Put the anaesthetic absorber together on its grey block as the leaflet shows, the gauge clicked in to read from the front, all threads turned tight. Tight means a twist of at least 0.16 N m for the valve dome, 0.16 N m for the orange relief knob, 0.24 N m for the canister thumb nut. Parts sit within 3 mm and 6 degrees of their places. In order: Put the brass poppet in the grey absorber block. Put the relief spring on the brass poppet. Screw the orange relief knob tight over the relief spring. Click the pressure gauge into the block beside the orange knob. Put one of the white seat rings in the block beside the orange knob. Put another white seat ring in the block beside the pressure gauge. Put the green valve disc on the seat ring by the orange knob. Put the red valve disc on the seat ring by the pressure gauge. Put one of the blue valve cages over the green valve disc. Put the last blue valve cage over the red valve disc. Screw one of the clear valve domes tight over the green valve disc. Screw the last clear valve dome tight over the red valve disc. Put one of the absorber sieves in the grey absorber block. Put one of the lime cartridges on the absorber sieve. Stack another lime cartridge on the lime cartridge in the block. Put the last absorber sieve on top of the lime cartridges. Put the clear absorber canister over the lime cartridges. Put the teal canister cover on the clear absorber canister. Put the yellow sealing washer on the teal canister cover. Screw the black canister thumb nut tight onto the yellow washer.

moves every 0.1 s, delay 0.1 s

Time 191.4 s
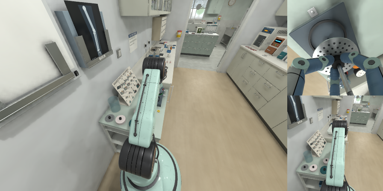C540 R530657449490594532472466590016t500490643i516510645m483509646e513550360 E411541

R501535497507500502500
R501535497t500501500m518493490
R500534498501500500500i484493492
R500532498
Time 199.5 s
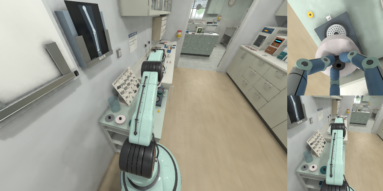C540 R531623449500600500471500596015t500491645i516508646m483509646e510556365 E411541

R500507499503500502500
R500509499
R500509500
R500506500
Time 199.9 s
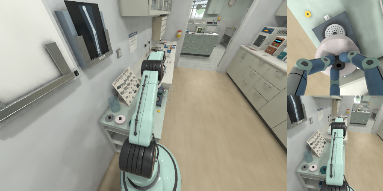C540 R531626449498600502471497596015t500491645i516508646m483509646e511554364 E411541

hold
hold
Rt501508496i482493491m516494493
hold
R500505500
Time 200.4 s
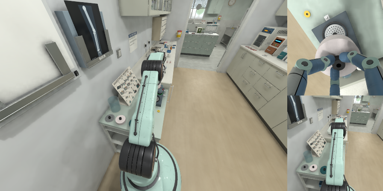C540 R531627449498600503471497596015t500491645i516508646m483510646e511554364 E411541

R500515500
R500523499
R500528499
R500529499503500501500
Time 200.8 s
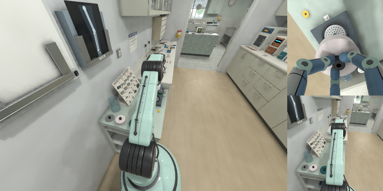C540 R531635449498600502471497596015t500491645i516508646m483510646e511556365 E411541

R500529498508500502500t501507496i482493490m516493492
R500530497513500504500
R500530497518500505500
R501529497519500505500
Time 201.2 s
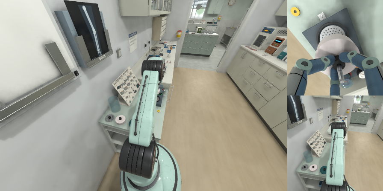C540 R530649448494598516471482594015t500491645i516508646m482510646e512551361 E411541

R501529497518500505500
R501529499513501504500t501506498i481493490
R501528499507501501500
R500523500502500500500t501504498i481493489
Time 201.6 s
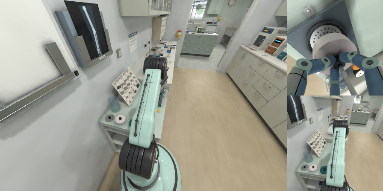C540 R531662448488592538473461588014t500493644i515508646m482509646e514551361 E411541

R499515501
R500509501
R500505500t501502500i481493490m517494492
hold
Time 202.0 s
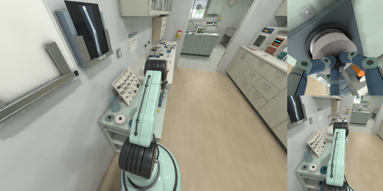C540 R531666448489592539473460587013t500494643i515509646m483510646e515553363 E411541

hold
R500503501t501501500i490496495m509496496
R500502501t500500499i500499500m500499500
R500499501t500498500i502501500m498501500
R499496501t500496500i503502500m497502500
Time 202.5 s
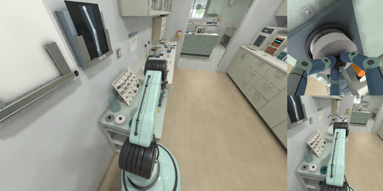C540 R531666448488592538473460588016t500493643i518510647m481510646e515553362 E411541

R499491501t500484502i508505500m492505500
R500487498498500500500t500481502i508505500m492505500
R503490488490500498500i503502500m496503500
R505493477481499495500t500494501m501500500
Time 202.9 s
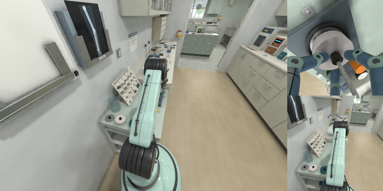C540 R531662446489594533473466590040t500474646i524514647m474515646e514551361 E411541

R501494468476500492500t500499501
R493495463475500491500
R474498463482500494500
R457501467
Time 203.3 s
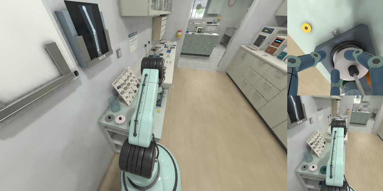C540 R527661430499600502470498595038t500473646i523514646m476514646e508548360 E411541

R448503468
R446503469
R446503470499500500500
R446504470
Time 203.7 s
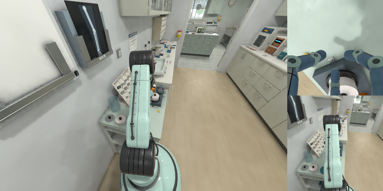C540 R504662417500600501471499596038t500473646i523514646m476514646e495539354 E411541

R446504470
R447503471
R448503471
R447504470
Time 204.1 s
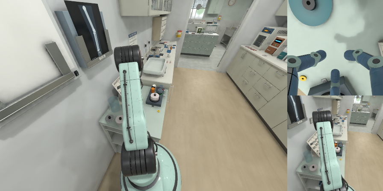C540 R480664403500600501470499596038t500473646i523514646m476514646e482534348 E411541

R447504470
R448503471
R448503472
R451505473
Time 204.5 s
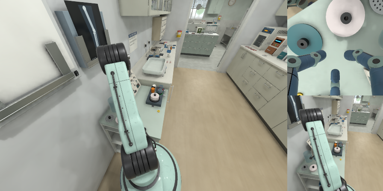C540 R457665390500600501470499596038t500473646i523514646m476514646e469532341 E411541

R465511481
R480516490
R491512496
hold
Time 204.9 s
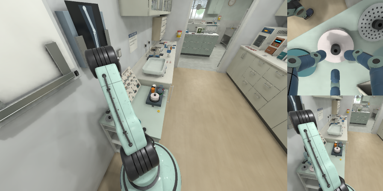C540 R446671384500600500470500596038t500473646i523514646m476514646e462535340 E411541

R501500500500500500500
hold
hold
R499506501
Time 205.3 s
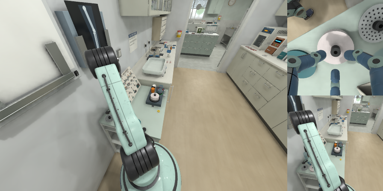C540 R446671384500600500471500596038t500473646i523514646m476514646e462535340 E411541

R499513501
R499517500
R500517500t500504500i497498500m503498500
R500515500
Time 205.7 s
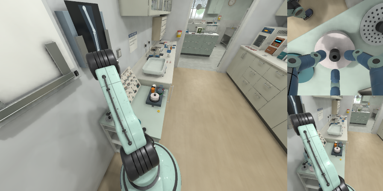C540 R446677384500600500470500596037t500474646i523513646m477514646e460539344 E411541

R500512499i497498500m503498500
R501507499t500503499i496497499m504498499
Rt500501500i499499500m501499500
R500500500t500504499i495497498m504497498
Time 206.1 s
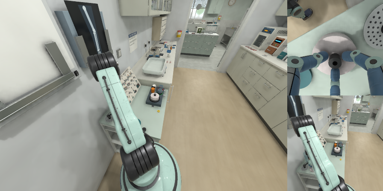C540 R446681384500600500470500596028t500478646i519511646m481511646e459541346 E411541

Rt500504501i497498501m503498501
hold
Rt500504501i500500501m502499501
Rt500500499i502501500m504498500
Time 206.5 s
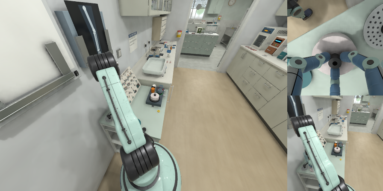C540 R446681384500600500470500596021t500482647i517510647m484509647e459541346 E411541

Rm505498500
Rt500504499i496498499m503498499
Rt500509497i490494496m506496496
Ri491495496
Rt500509496i491494495m508495495
Rt500509496i490493495m509494495
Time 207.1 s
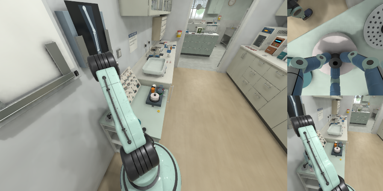C540 R446681384500600500470500596018t500484646i515509646m486509646e459541346 E411541

Rt500510496i489493494m510493494
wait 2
R502488502
R506475505500499500500
R518468514500498500500
R530465523500496500500i489492494m510492494
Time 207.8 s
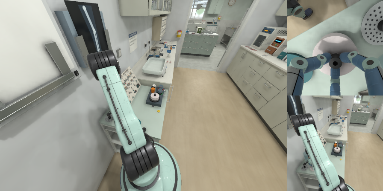C540 R448674386500600500469500595018t500484647i515509646m486509646e464536343 E411541

R536465529500495500500t500512495i487491493m512491493
R538466531500495500500t500513494i486490492m513490492
R538467531499495500500i485490491m514490491
R538467531500495499500
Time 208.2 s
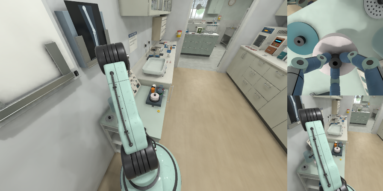C540 R464658399499600500463500593018t500484647i515509646m485508646e476531342 E411541

R539467530500495499500
R539467530500495500500
R539467531500495500500
R538468531500495499500
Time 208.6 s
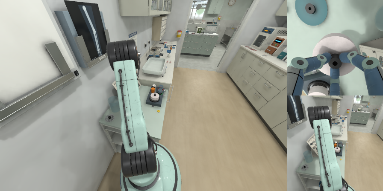C540 R482643412499600500455500590017t500484647i515509646m485508646e485530343 E411541

R538469531500495499500
R539470532501494500500
R540471532501494500500
R542473532500495499500
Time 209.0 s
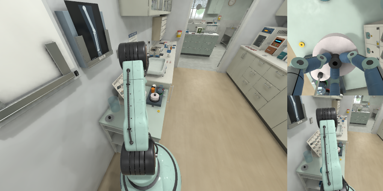C540 R499630426499600500448500585017t500484647i515509646m485508646e494533348 E411541

R543476534500495499500
R543480535500494500500t500514493i486489492m514490492
R545487536501494500500
R543495535501495500500
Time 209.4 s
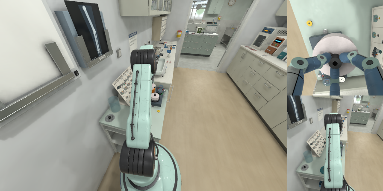C540 R518620441500600499441500581017t500484647i515508646m485508646e505546359 E411541

R531506525501496500500
R517514514501497499500
R507509506
R502503502
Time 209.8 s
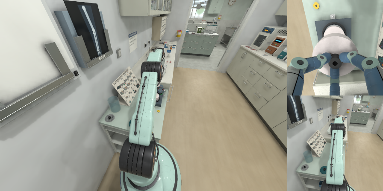C540 R530623450500600499436500577017t500484647i515508646m485508646e510559366 E411541

hold
hold
R500501500498500499500
R500504500497500499500
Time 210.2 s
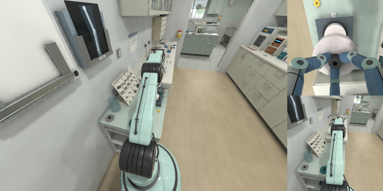C540 R530623451500600500436501577017t500484647i515508646m485508646e511560367 E411541

R500508501498500499500
R500509500
R500506499
hold
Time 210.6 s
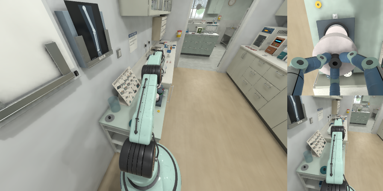C540 R530627451502600497436504577017t500484647i515508646m485508646e510562368 E411541

hold
R500501500
R500505500
R500512500
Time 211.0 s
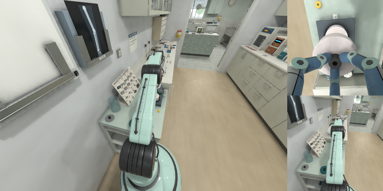C540 R530627451502600497436503577017t500484647i515508646m485508646e510562368 E411541

R499519500
R499525500
R500529500m513489492
R500530500
